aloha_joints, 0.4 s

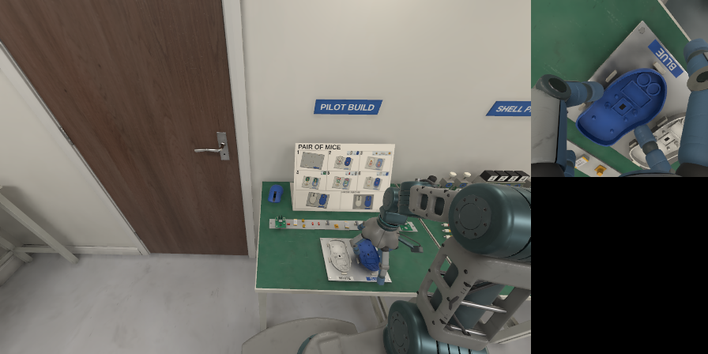R joints 87 -66 9 129 0 42 -100, 345 -271 42, 0 0 -100, 20 98 0, 60, tips 0 -39 157, 102 0 153, 0 41 157, -102 0 153. Torso joints 526. Base. Camera 24 150 708, 76 -11 -64, -15 -99 0
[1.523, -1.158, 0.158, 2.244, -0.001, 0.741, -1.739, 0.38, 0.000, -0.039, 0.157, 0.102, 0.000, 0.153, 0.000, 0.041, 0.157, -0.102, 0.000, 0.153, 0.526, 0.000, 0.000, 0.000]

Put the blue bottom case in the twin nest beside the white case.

[1.524, -1.155, 0.165, 2.244, -0.004, 0.734, -1.740, 0.29, 0.000, -0.035, 0.156, 0.102, 0.000, 0.153, 0.000, 0.031, 0.156, -0.102, 0.000, 0.153, 0.526, 0.000, 0.000, 0.000]
